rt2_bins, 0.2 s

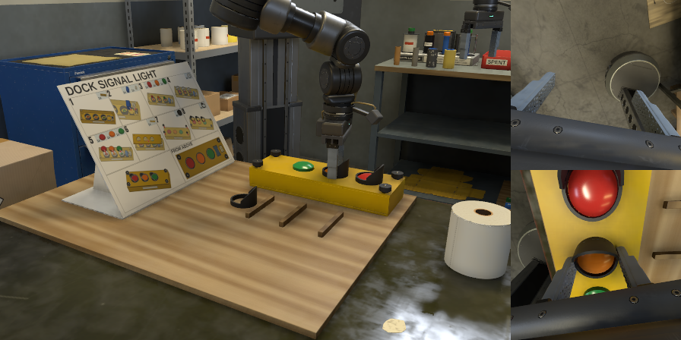R 472 -139 74, 0 0 -100, 68 -73 0, 58. L 322 462 283, 0 0 -100, 0 -100 0, 110. Base. Camera 1330 -778 458, -84 42 -34, 45 89 0

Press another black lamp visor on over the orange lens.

0 128 128 128 128 128 128 144 128 128 128 128 128 128 0 128 128 128
